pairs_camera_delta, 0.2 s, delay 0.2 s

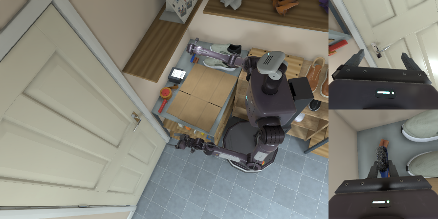R 286 -532 1827, 33 -18 93, 89 39 -24, 28. L 57 221 1466, -85 -6 53, -47 54 -70, 110. Base. Camera 2394, -23 -41 -88

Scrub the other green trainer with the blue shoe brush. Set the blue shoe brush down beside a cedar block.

R: position x=-56 y=+39 z=+42 rotation rx=+4.3 ry=-0.1 rz=+0.0 grip=-10 | L: position x=+0 y=+0 z=+0 | base forward=+0 left=+0 turn_left=+0.0
